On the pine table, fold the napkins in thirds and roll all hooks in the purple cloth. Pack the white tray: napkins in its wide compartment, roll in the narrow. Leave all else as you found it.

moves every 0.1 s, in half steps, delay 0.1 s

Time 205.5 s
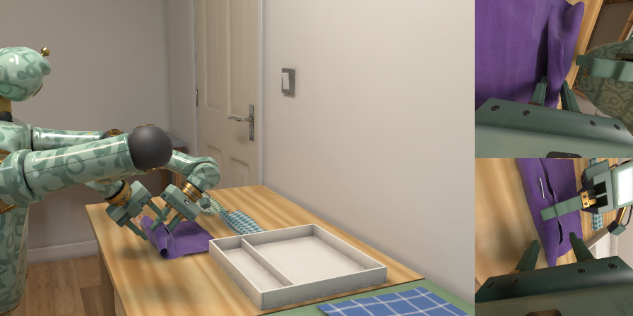C512 R446612566554576535570436530059e457544493 L443620580439570462436429472026e408566617

hold
R500500500500500500505 L497494500498500504500
R501500502500500500507 L497490500498500507500
R504500502 L499490498498500507500
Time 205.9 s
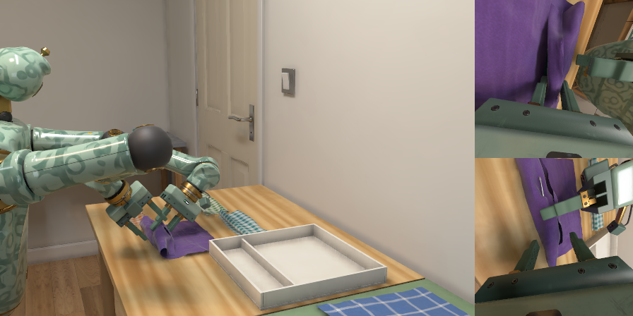C512 R447612566554576535570436530066e457544493 L443620580438568462437427473026e409566616

R505502504 L499490498498500504500
R509508505
R511514507502500499500 L498496501498500501500
R513518507
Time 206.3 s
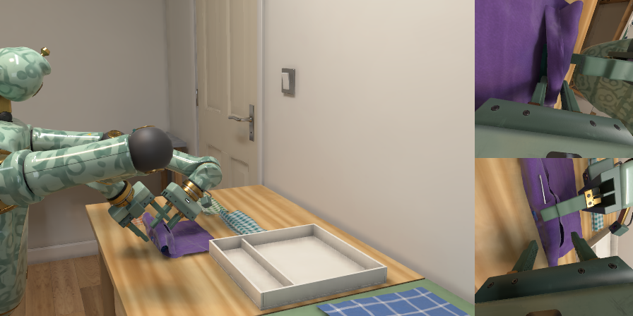C512 R448614567554576535570436530066e457546493 L443618580436566461439426473026e409566614

R516522508500500497500e500504510
R513520507500500497500e498492514
R509514505e497488512
hold
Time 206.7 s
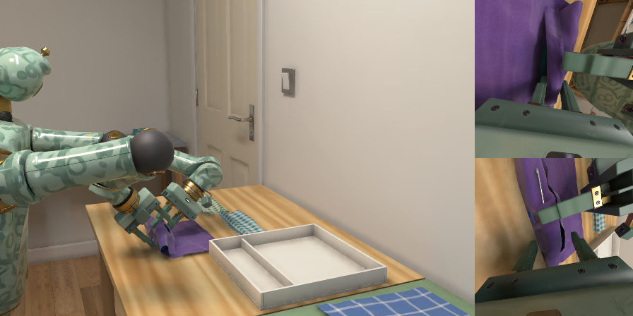C512 R452618569556575536569434530066e457546495 L443619580436566461439425474026e409566614

hold
hold
R499500498500500500497
hold
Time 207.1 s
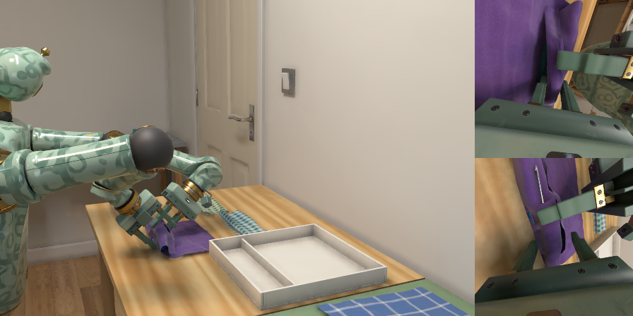C512 R452619569556575536569434530066e457545496 L443618580436566461439425474026e409566614

R500498500500500500497
R498498501
R498498501500500500497
hold
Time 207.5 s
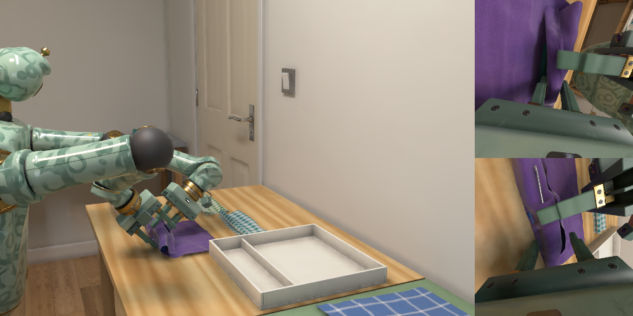C512 R452619569556575536569434530057e457546496 L443618580436566461439425474026e409566614

R499498498500500500497
hold
R499500498502500499497
hold
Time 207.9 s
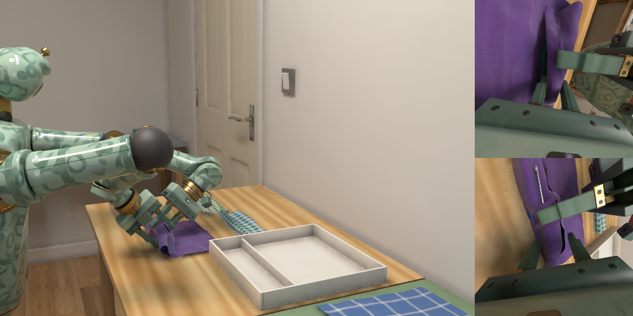C512 R452619569556575536569434530051e457546495 L443619580436566461439425474026e409566614

R500500500500500500497
hold
R498498501500500500497
hold
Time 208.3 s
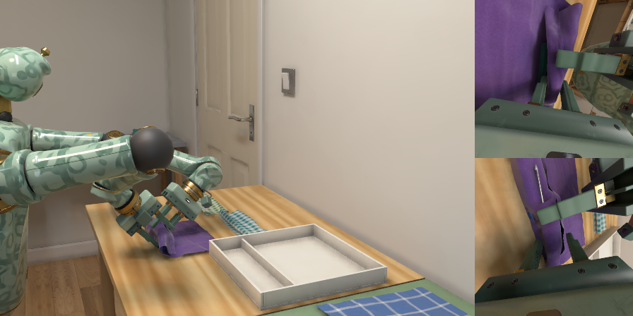C512 R452619569556575536569434530045e457546495 L443619580436566461439425474026e409566614

R499498498500500500497
R499498498
R499498498500500500497
hold
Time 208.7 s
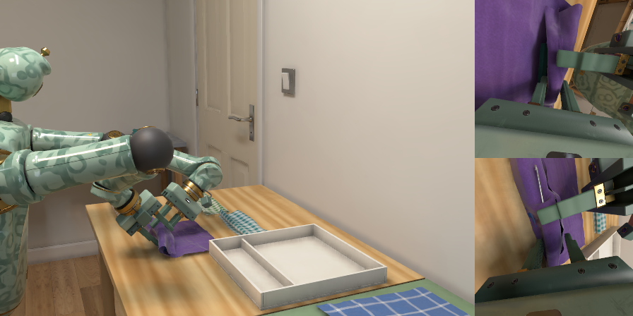C512 R452619569556575536569434530039e457546495 L443619580436566461439425474026e409566614

R498498501499500498497
hold
R500500500500500500497
hold
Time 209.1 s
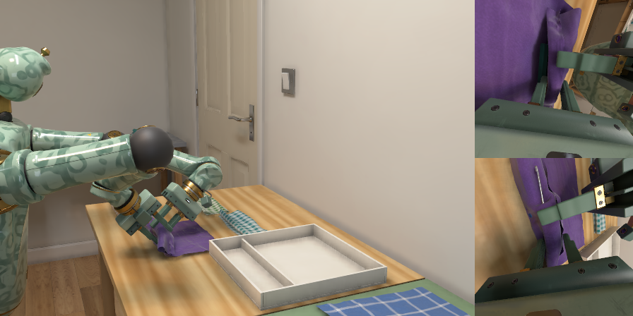C512 R452619569556575536569434530033e457545496 L443619580436566461439425474026e409566614

R499500498500500500497
hold
R497498500500500500497
hold
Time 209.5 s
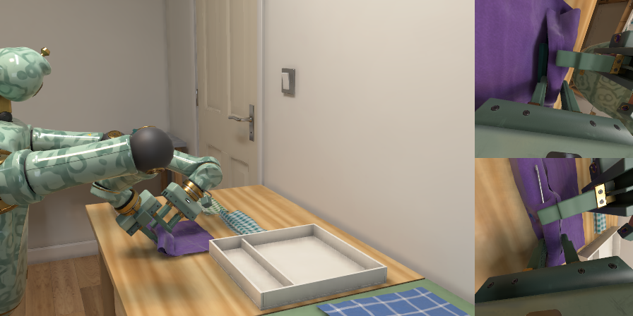C512 R452619569556575536569434530027e457546496 L443619580436566461439425474026e409566614

R500498500500500500497
hold
R500498500500500500497
hold
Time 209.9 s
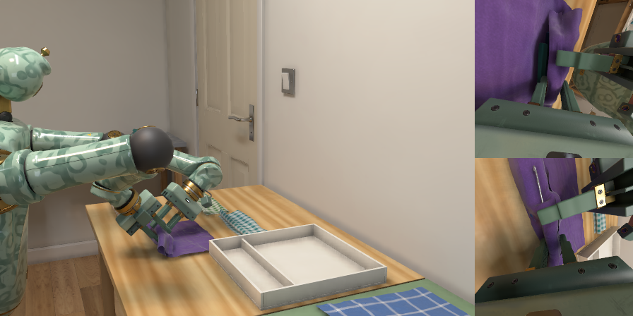C512 R452619569556575536569434530022e457545496 L443618580436566461439425474027e409566614

R499498498500500500497
hold
R497500500500500500497
R498500501
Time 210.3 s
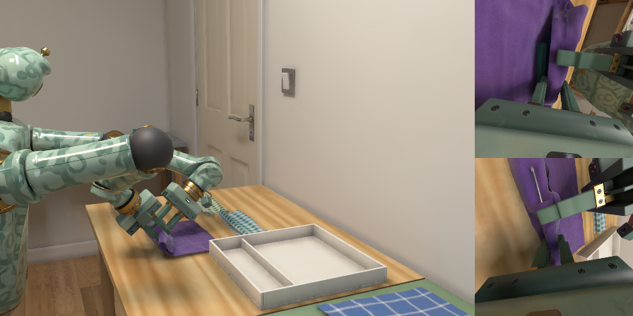C512 R452619569556575536569434530017e457545496 L443618580436566461439425474027e409566614

R498500501500500500497
hold
R497498500500500500497
L499498498500500500500
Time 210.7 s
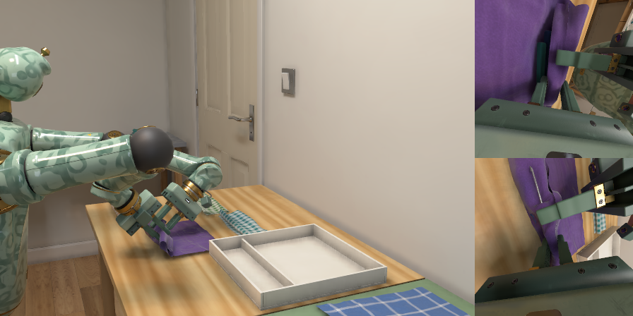C512 R452619569556575536569434530016e457545496 L443619580436566461439425474026e409566614

R497500500500498500497
hold
hold
hold
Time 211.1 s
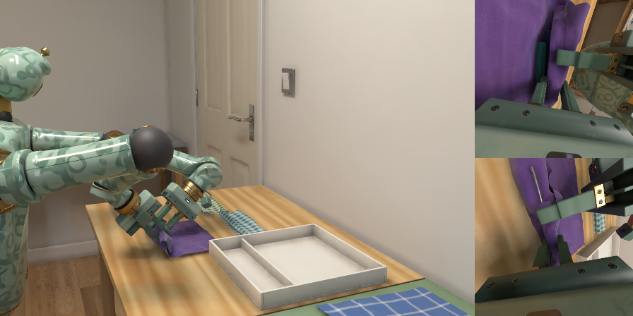C512 R452619569556575536569434530016e457545496 L443619580436566461439425474026e409566614

hold
L498498497500500500512
L495496496
R500498500500500500497 L494498499
